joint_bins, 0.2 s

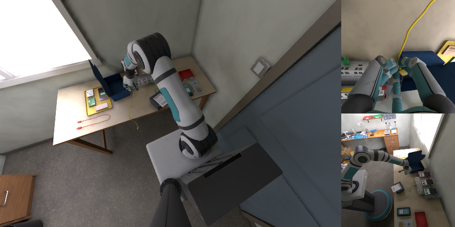R joints -12 45 88 13 35 -41, 695 171 964, 18 17 -97, 71 66 25, 17, tips 0 -12 145, 11 -3 145, 14 12 146, -14 11 146, -8 -2 143. Torso joints 766. Base. Camera 0 159 1692, 42 -21 -89, -44 -90 0

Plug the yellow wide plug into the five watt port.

135 128 140 118 108 172 3 128 128 128 128 128 128 128 128 128 128 128 128 128 128 128 128 128 128 128
